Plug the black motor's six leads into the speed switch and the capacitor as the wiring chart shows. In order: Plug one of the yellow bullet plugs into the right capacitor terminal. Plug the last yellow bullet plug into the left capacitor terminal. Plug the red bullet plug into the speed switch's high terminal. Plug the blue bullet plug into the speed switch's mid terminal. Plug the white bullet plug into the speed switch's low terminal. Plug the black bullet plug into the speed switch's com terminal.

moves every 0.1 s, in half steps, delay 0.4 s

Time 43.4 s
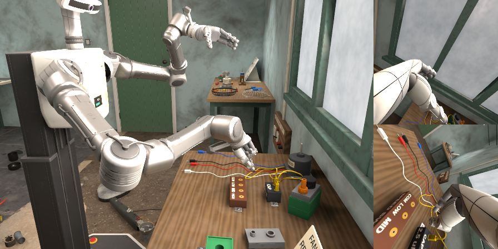C518 R556617477544590497517495599008t516534634i516568636m507548576r489544570e463574401 L540514544539549422410503457104t509510633i525388635m507387635r489387631e487556631

R465492546506498538500m500500501
R465494546505500536500
R464496549505500536500
R466500548503498538500
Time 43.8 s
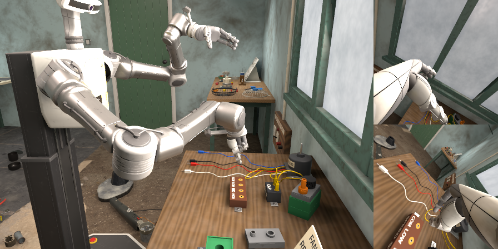C518 R546615487517599501517496598007t516534634i516567636m507547579r489544571e471570406 L540514544539549422410503457104t509510633i525388635m507387635r489387631e487556631

R467502550505498536500
R467506550505498536500
R469508548505500536500
R469510548505500536500
